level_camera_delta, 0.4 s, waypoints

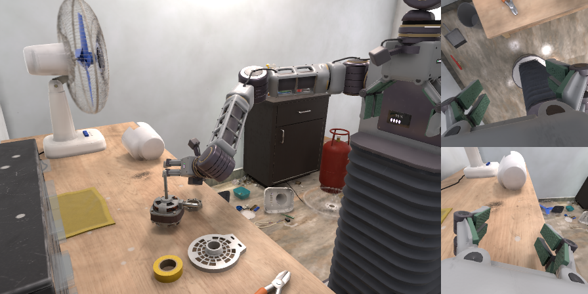R -125 430 900, -50 45 74, 86 32 39, 95. L 332 167 550, 0 100 0, -51 0 86, 112. Camera 490, 0 36 93, 100 0 0

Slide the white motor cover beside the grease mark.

R478485538500500500515 L500500500
